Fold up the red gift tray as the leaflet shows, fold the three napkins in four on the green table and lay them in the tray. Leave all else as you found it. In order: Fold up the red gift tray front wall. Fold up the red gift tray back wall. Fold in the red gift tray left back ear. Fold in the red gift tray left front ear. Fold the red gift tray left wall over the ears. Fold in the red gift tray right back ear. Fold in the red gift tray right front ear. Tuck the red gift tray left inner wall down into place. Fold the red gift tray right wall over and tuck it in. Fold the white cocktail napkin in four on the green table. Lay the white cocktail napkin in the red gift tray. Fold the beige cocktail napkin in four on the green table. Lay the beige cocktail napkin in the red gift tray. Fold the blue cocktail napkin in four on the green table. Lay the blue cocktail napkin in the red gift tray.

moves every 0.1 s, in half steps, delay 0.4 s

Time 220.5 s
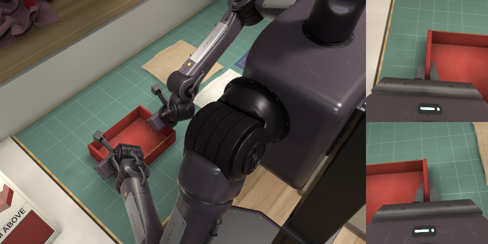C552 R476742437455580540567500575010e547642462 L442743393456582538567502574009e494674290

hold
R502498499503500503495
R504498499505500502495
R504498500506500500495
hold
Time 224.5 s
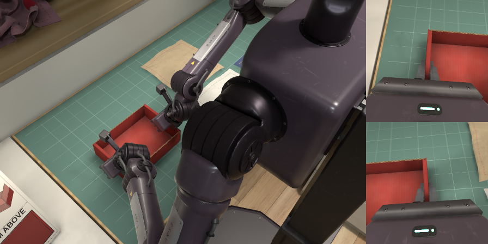C552 R483741437455579541567498575009e550642465 L449742393456581538567502574009e494672288

R549498501 L551500500e510504503
R551498500 L551500500
R551500500 L551502500
R548502502 L547502500
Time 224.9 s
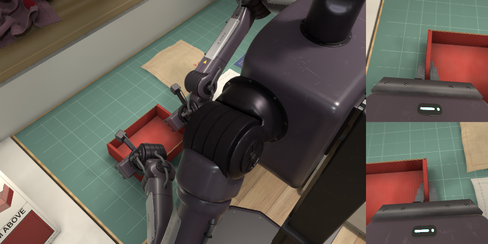C552 R494741437455579541567499575009e555641469 L460742393456581538567502575009e494672287

R537504501 L536504500
R526506501502500499523 L525508499499500498523
R515504501 L515506499
R506502500
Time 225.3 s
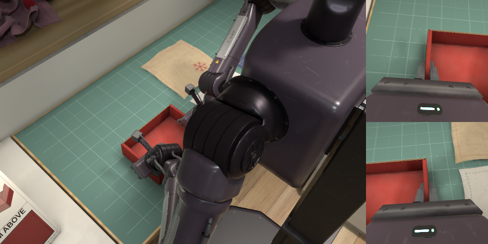C552 R503742437455579542567498575009e557639471 L470742393456581538567502574009e496672287

hold
hold
hold
hold
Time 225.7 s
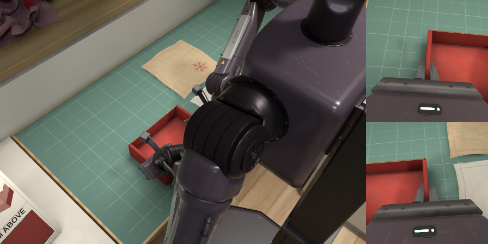C552 R508743437456579541567498575009e558638472 L474743393456582538567501574009e497673288

hold
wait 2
R502500499501500502503 L502498499501500502503
hold
R499500498
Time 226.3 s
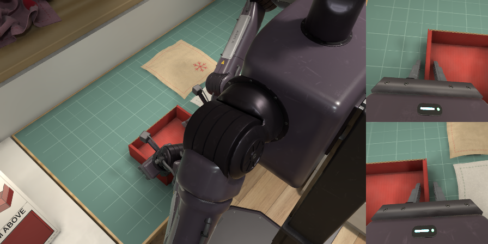C552 R508742438456579542566498575032e558638472 L474743393457582537567501574032e497673288

hold
L500500500500500500500
hold
hold
hold
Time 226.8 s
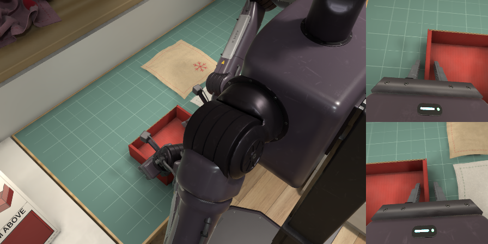C552 R508742438456579542566498575035e558638472 L474743393456582537567502574035e497673289

hold
R504488494 L507488495
R509474490 L510474492
R512460491 L512460491
R507452495497502499504 L507448495499498498505
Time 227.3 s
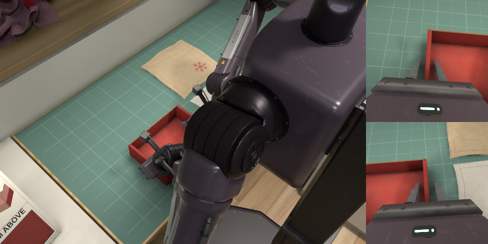C552 R508742438455579542566498575035e558638472 L474743393457582537567502574035e497673289

R497448503490506495500 L498444505500494494500
R488448513485508493500 L488446513500492487500
R482460515483510494500e529506509 L484458514499488485500
R479474512482514496500 L483472511499486485500
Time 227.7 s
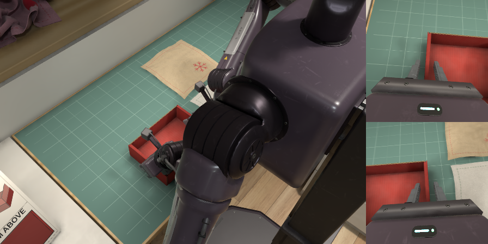C552 R510736436456579542567498575035e562638474 L476737392457582537567501574035e495672287

R476480511482518498500 L479480512501482485500
R475484507482520498500 L477484508500480483500
R472486506482524498500 L477488508500476483500
R471488502482526498500 L476490509500474483500
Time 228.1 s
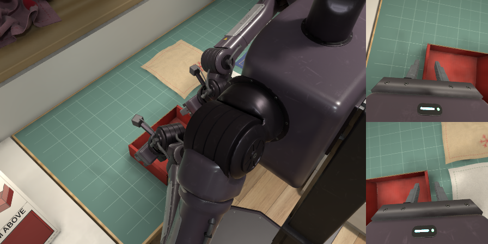C552 R506726439463587533573505569039e573641477 L472726395463587533560495580040e500674288

R468490501484526497500 L473490508500474483500
R467492502484528497500 L473490508500472483500
R466492500485530499500e466494489 L473490508500470483500
R466492500485532499500e461480493 L473492508501468485500
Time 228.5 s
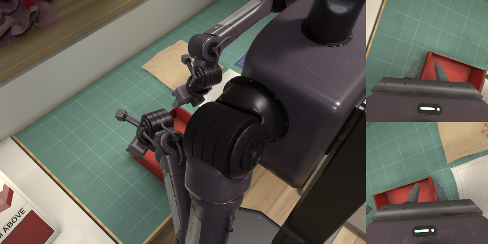C552 R500723440469591528582512555039e572641476 L468723397468591528545489588040e510679294

R467492502485532499500e459474492 L473494508501468485500
R468494501487530499500e461476491 L473494508499470485500
R472494500489530498500e462476490 L475494507500470487500
R473494501489530498500e464476490 L473494508500470487500
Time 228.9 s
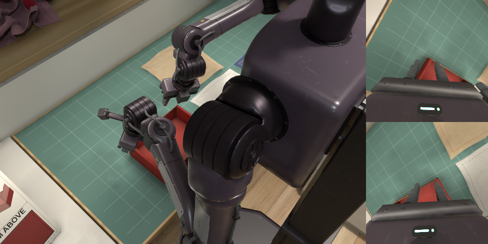C552 R491721441476595521594516530039e563640473 L460721399476595521519483597040e516685310

R474496503489528498500e468478488 L475496507498472488500
R475496503490528497500e467478486 L476496509497472491500
R477496502490528497500e467478485 L476496509497472491500
R475496503490528497500e469480484 L475496507498472490500
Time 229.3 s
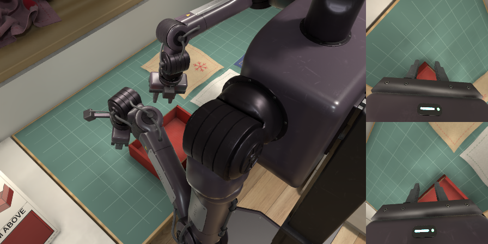C552 R485720441482597517598517509039e556636472 L455720401482597517497483598040e513686317

R475496503490528497500e468480482 L475496507498470490500
R477496502490528495500e470482481 L477496508497470491500
R477496502490530495500e471490479 L477496508497470492500
R479498501492530496500e473492478 L476496509497470492500
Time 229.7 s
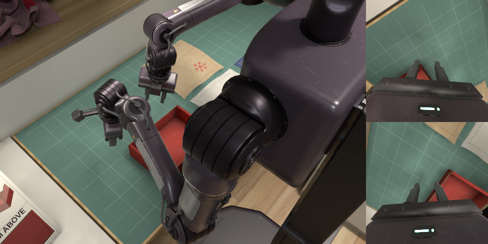C552 R478720442488599512598514483039e548630468 L448720403488599511472486595040e506686327

R479496501492530496500e472490476 L476498509497470491500
R480496503492530495500e471498472 L477498508497472491500
R482498502493530494500e472504470 L477496508495470493500
R481498501494528496500 L477496508495470493500
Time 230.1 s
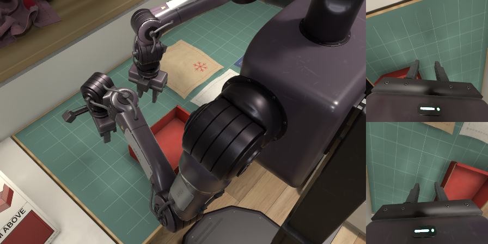C552 R473719443494600507591508460039e542627464 L442719405493600506449491586040e499684334

R485496501494522496500 L482498504496476495500
R492498501497516497500 L491498503497484497500
R499498498499510498500 L496498501497492499500
R504498499
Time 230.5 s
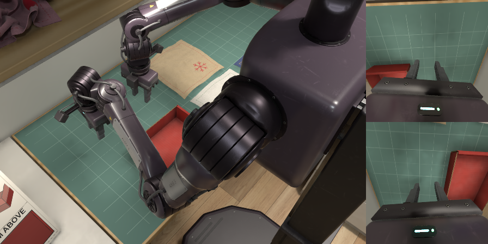C552 R468719443499600503581503442039e537627460 L437719407498600502433497574040e494682339

L502498499
hold
hold
hold
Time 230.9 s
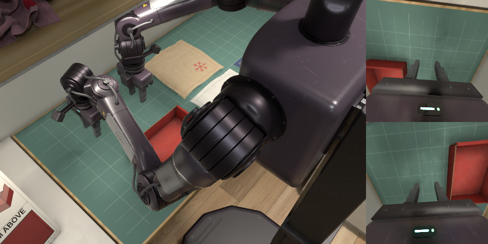C552 R466719443502600501575499433039e534627456 L435719408500600500425500566040e491680342

E492499
E469498
E436496
E405494
E387493
E385493
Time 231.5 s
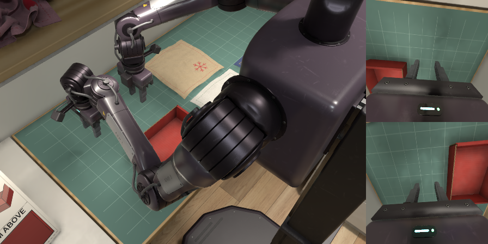C552 R466719444501600501575499434039e534627456 L435719408500600500425500567040e491680342

E401493
E432495
hold
hold
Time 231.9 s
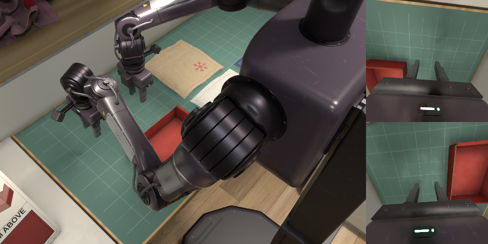C552 R466719444501600501575499434039e534627456 L435719408500600500425500567040e491680342

hold
hold
R503498499
hold
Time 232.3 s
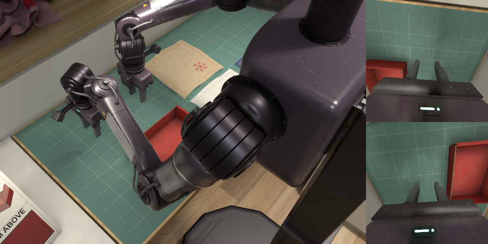C552 R466719444501600501575499434039e534627456 L435719408500600500425500567040e491680342

hold
B499497500
B498488500
B496476500
R509498505499500502500 B494465500
B492455499
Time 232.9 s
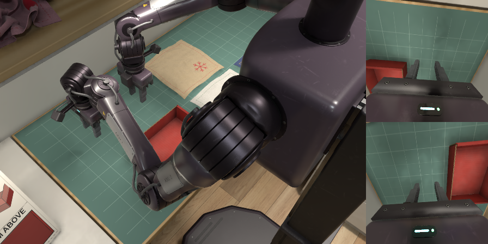C552 R466719444501600501575499434039e534627456 L435719408500600500425500567040e491680342

B491447499
B490442500
B489440501
B489439500
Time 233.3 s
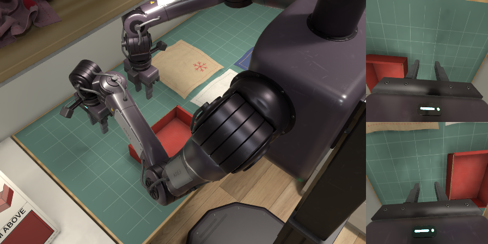C552 R473719449502600501575499434039e542627462 L442719414500600500425500566040e498680348

B489441500
B490444500
B491450500
B493458500
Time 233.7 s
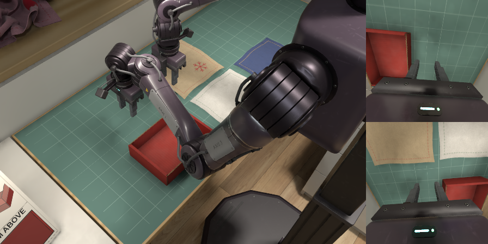C552 R497719468501600500575500434039e568627482 L465719432500600500425500567040e524680368

B494468500
B496478500
B498490500
hold
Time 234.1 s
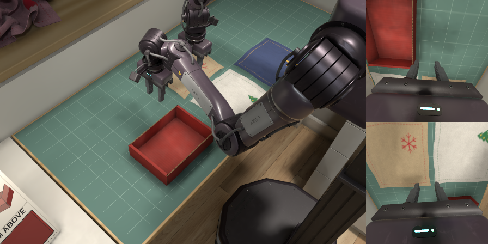C552 R515719481501600500575500434039e582627493 L483719446500600499425500567040e539680380

hold
hold
hold
hold
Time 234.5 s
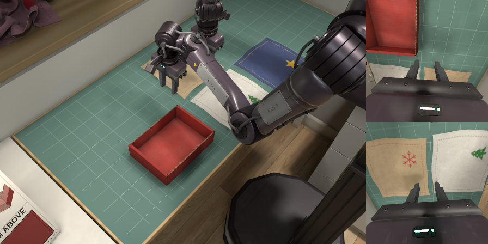C552 R523719488501600500575500434039e590627500 L492719453500600499425500567040e547680386

hold
hold
hold
hold
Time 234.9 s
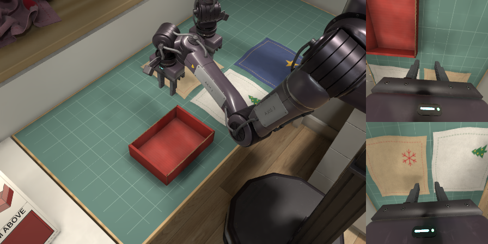C552 R522719487501600501575499434039e590627500 L490719452500600500425500567040e547680386

hold
R504500500e495498493 Le502492508
Re496494491 L504500500e506484510
Re495490488 Le508478511
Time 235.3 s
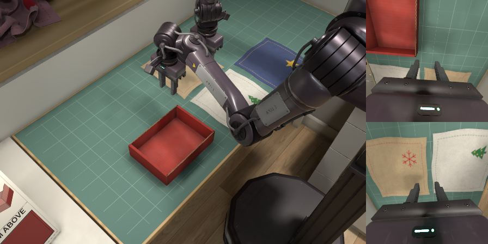C552 R522719488501600501575500434039e590627500 L491719452500600500425500567040e547680386

Re494488486 Le509472512
Re493486483 Le511468513
Re493484480 Le513464514
Re491482479 Le513462514
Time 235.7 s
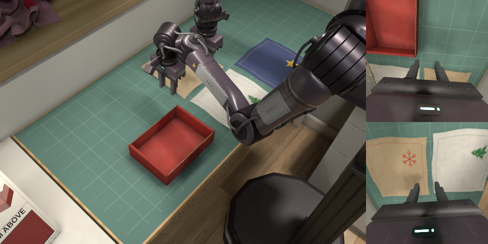C552 R522719488501600501575500434039e590626499 L491719452500600500425500567040e548678387

Re492480477 Le512460516
Re491482475 Le511460517
Re491482475 L501498498e509460516
R503498499e492484473 Le508462515
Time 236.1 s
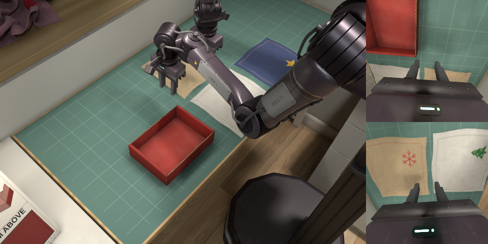C552 R522719488501600501575499434039e590623497 L491719452500600500425500567040e551672388

Re492486473 Le506464514
Re493488476 Le504468514
Re493490478 L503496499e501476512
R504496500e493492483 Le499482511
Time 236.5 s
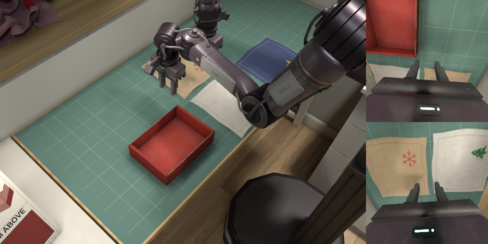C552 R522719488501600501575499434039e588618493 L491719452500600500425500567040e554664390

Re496496486
hold
hold
hold
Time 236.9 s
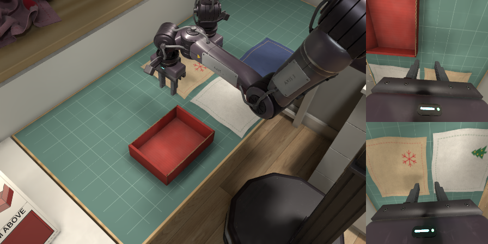C552 R522719488501600501575499434039e587615488 L491719452500600500425500567040e555657392

hold
Le496500498
hold
L503498499e495502493
Le496502491
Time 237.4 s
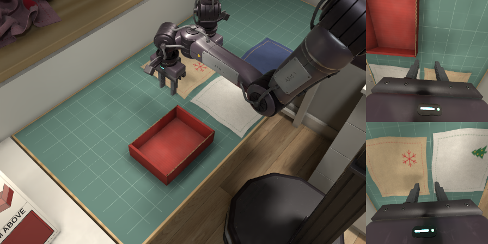C552 R522719488501600501575500434039e587615488 L491719452500600500425500567040e556656392

hold
Le495500497
R507498499 L506498501
R518502505 L515504506
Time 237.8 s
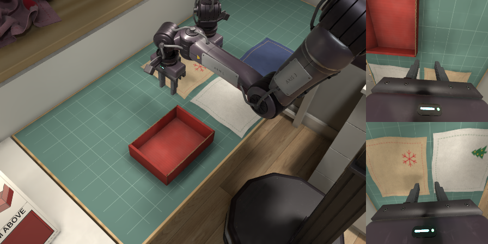C552 R522719488501600501575500434039e587615488 L491719452500600499425500567040e556657389

R532510513 L529510513
R548520521499502502500 L545518522500502500500
R559524525 L556524528
R561526526499502502500 L557528526500502500500e509502500
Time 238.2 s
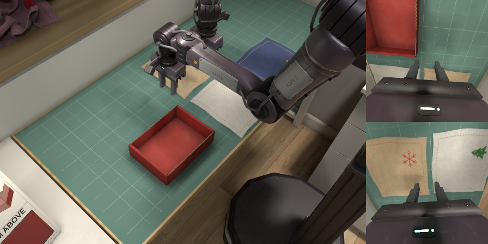C552 R523719488501600501575500434039e588615490 L491719452500600500425500566040e556658388

R556526523 L551528523e506500501
R550526518500502500500 L545526517502502501500e509500505
R544526515 L542526516
R540526515 L538528514
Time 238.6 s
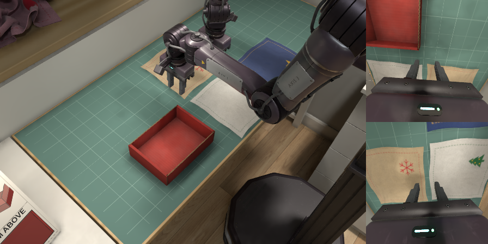C552 R533724493500600500574500433039e598617501 L501724457500600499426500567040e559658388

R537528511 L535526512
R532528508 L530526507
R527526505 L525526504
R526526503 L524526502
